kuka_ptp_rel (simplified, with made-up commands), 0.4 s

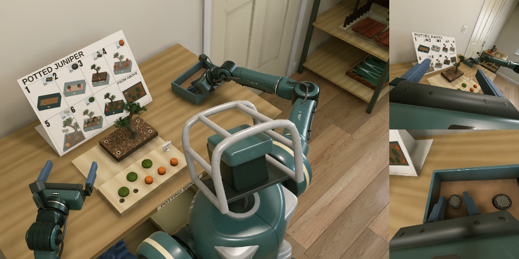R joints 90 70 -95 86 -88 38 -3, 614 -403 854, 70 22 -68, 31 -95 1, 42. L joints 29 45 22 132 -86 71 1, 405 229 1107, 66 -75 -7, -75 -66 4, 110. Torso joints 246. Base. Camera -284 447 1957, 48 -47 -74, -70 -72 0

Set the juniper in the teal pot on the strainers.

R: PTP_REL {A1 1.93, A2 0.43, A3 1.25, A4 0.58, A5 0.17, A6 3.07, A7 0.32}
